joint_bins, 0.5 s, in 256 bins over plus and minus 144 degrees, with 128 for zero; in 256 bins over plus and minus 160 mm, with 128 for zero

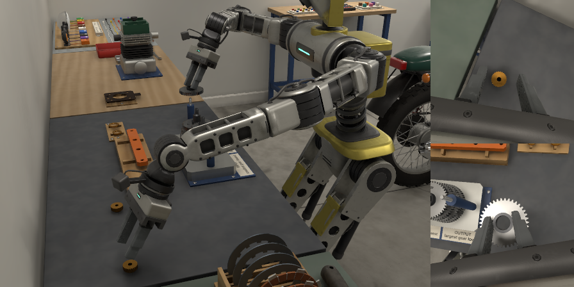R joints 92 72 -81 135 -103 75 45, 403 -217 168, 47 17 -87, 34 -94 0, 30. L joints 89 37 -108 35 -81 49 10, 683 443 63, 49 10 -87, 20 -98 0, 48. Torso joints 371. Base. Camera 710 1248 648, -23 -88 -42, -97 26 -1

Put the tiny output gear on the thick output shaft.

133 104 129 125 127 142 157 47 128 128 128 128 128 128 128 111 130 128 128 128
